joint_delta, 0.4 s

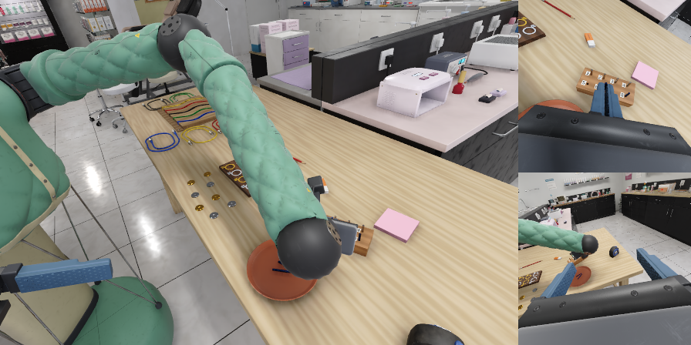R joints 18 45 9 135 -124 64 7, 691 -365 301, 89 40 -22, 43 -90 8, 110. L joints 102 -3 -126 66 80 -102 -43, 922 -36 84, 24 78 -58, 96 -30 0, 4. Torso joints 598. Camera 865 -446 511, -16 80 -57, 99 13 -10

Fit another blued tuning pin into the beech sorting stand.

R501500499500500500500500 L523515445608302580445496
